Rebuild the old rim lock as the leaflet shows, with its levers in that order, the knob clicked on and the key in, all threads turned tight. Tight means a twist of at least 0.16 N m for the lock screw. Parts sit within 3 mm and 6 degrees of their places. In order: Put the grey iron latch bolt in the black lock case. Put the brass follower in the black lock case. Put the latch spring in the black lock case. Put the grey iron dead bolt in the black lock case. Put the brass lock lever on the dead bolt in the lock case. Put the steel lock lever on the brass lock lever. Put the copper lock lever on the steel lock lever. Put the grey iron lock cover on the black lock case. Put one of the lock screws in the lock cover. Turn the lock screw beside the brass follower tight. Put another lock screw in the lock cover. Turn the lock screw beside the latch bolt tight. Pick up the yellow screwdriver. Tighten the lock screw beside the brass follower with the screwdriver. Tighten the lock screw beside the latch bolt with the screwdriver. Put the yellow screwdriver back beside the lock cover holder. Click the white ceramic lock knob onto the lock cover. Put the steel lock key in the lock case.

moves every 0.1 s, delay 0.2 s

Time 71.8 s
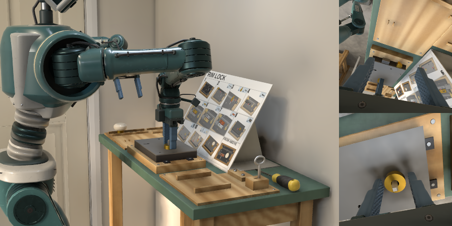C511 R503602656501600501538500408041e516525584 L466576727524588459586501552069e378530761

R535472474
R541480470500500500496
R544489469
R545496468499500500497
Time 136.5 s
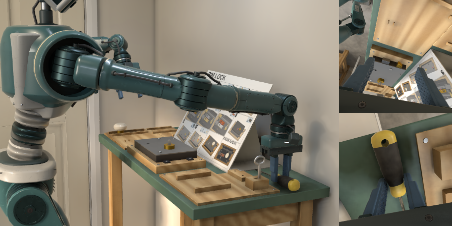C511 R580616607500600499407499462029e515547571 L466576727524588459586501552069e378530761

R497461500503512501500 L511471480501514492500
R493453500504519503500 L516472469501517491497
R488448501505527505500 L522475460502519490500
R483449501506533506500 L524478455502519489497
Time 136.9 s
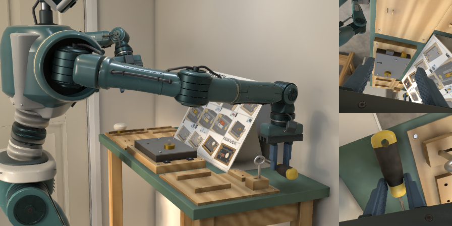C511 R578602607499600503402500478029e515541565 L470566720525586456593491536066e383528762

R479455501506536507500e495483475 L525482453502518489500
R476461500506537508500e493486473 L525485452501517489500
R475467501506537510500e492488474 L525489452501517489500
R474473500506537511500e491493475 L525491452501517489496e544490493
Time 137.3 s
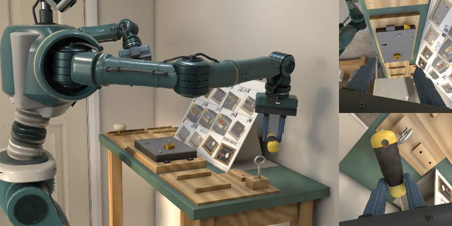C511 R570583608494599514404491527029e513534555 L480558700526584451597476510063e400524762

R473476501505537512500 L526491452502516489500
R473479500504537513500 L526492452502516489497
R472483500504537514500 L526493452501516489500
R472486501504536515500 L526494453501516489500
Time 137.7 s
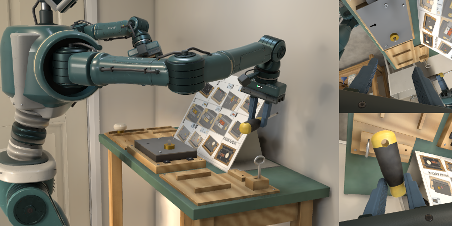C511 R559573608489596525434474570029e509532545 L490554680526581447591462486056e419520758

R472489501503535516500 L526495452501516488500
R473490500503535517500 L526496451502515487495
R473492500502534519500 L526497452502515487500
R473494500502534520500 L526497452502516487500
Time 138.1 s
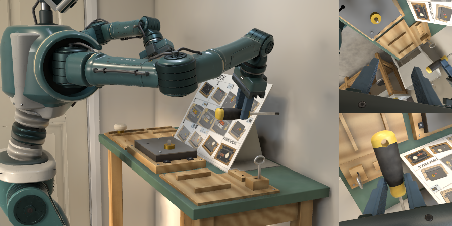C511 R547567608484591538491460591029e503532536 L502552657526578443576446463051e438519749

R473496501501533520500 L526498452502516487500
R473498501501533521500 L526499452502516486494
R474500500500533522500 L525500454502516485500
R476502500500532523500 L523501459502516485500e525504468
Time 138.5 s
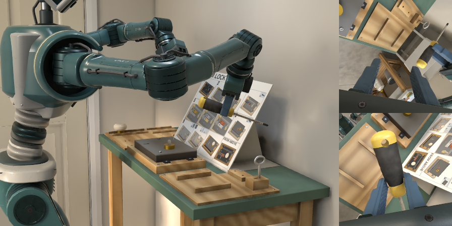C511 R536566609479585549545464582029e497532528 L512551637526574439553436445045e454519734

R477504501500531524500 L518502468502515486500
R479507501499530524500 L513502478501513487500
R484510501499527523500 L507501490501507492500
R490511501499522520500 L502501498500502497500
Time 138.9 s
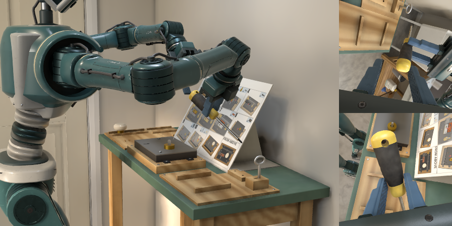C511 R527568609476578558581483557029e490533521 L518552625527571435530430436045e462522723

R496508500499513513500
hold
R500500500
hold
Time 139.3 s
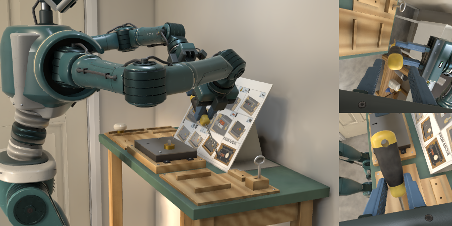C511 R525571609474574562592501538029e488534519 L518552624527570435527429435045e462522723

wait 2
L502505495501501500500
L504510490501501501500
L505514486
L505514487
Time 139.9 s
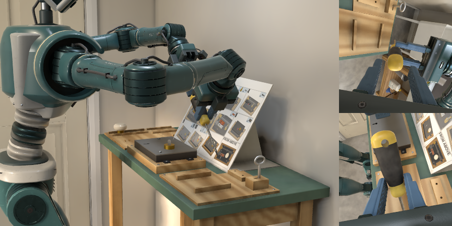C511 R525571609474574562592501538029e488534519 L519554622526571435527430434045e464523721

L504514487
L505514488
L505512488
L504511490
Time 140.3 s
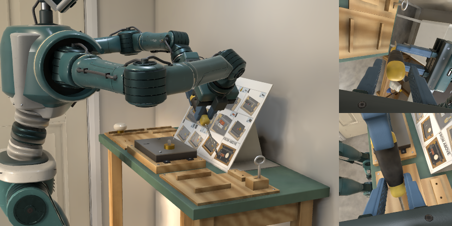C511 R525571609474574562592500539029e488534519 L521560617526571435527430434045e466526716

L502507494
hold
hold
L500499500500500500460
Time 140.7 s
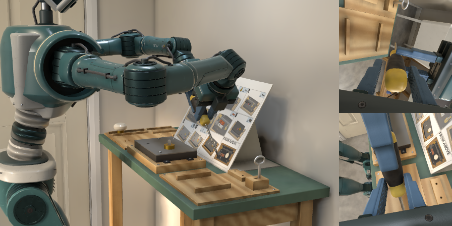C511 R525571609474574562592500539029e488534519 L522563614526571435527430434045e467527713

L500500500500500500460
L500500500500500500460
L500500500
hold
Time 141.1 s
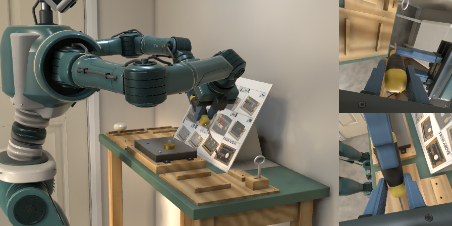C511 R525571609474574562592501539029e488534519 L522563614526571435527430434029e467527713

hold
hold
hold
R500500500500500500519
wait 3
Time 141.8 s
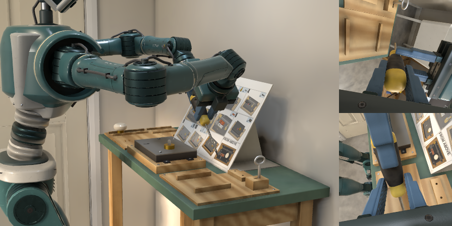C511 R525571609474574562592501539039e488534519 L522563614526571435527430434029e467527713

hold
hold
L497499505
L493497515
L486494526503496505500
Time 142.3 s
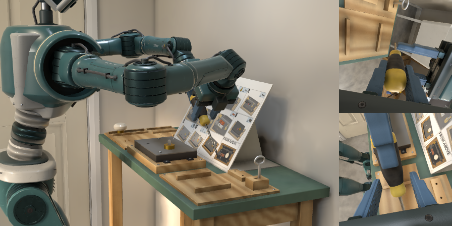C511 R525571609474574562592501539048e488534519 L522563615526571435527430434029e467527714

L477492533509488516500
L471491534514478524500
L468492532517470528500
L468494530517464528500
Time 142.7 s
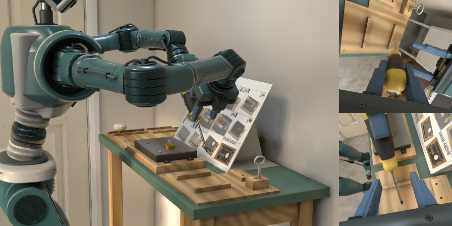C511 R525571609474574562592501539048e488534519 L514560627522582447550444434029e463518720

L469497527518461526500
L471498524519459523500
L473499521519458519500
L477502518517459514500e494471480
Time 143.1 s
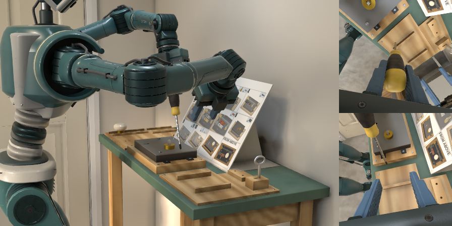C511 R525571609474574562592501539048e488534519 L501559639509597479592484465029e460502716

L482507513512464509500
L489508507507474504500
L496505503503487502500
hold
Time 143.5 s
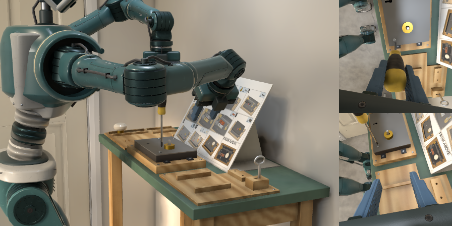C511 R525571609474574562592501539048e488534519 L494561644500600499599500513029e458494710

L500500500
hold
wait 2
L501499498
L502500497
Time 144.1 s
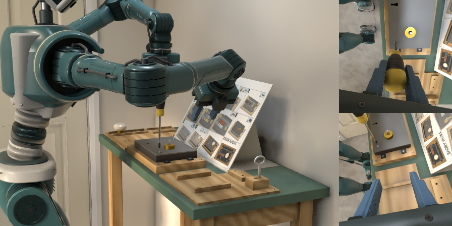C511 R525571609474574562592501539048e488534519 L494561645500600500599500517029e458493709

L501502498
L500504499
L500504500
L500505500
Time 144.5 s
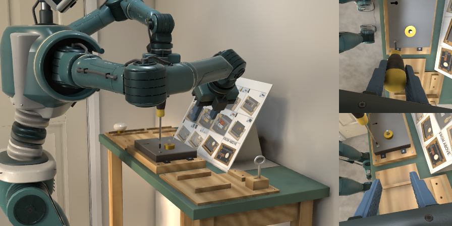C511 R525571609474574562592501539048e488534519 L494562644500600500599500516029e459494709

L500505500
L500505500
L500505500
L500505500
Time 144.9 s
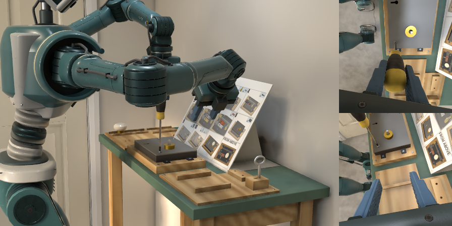C511 R525571609474574562592501539048e488534519 L494564644500600500599500516029e459495708

L500500500
hold
hold
hold
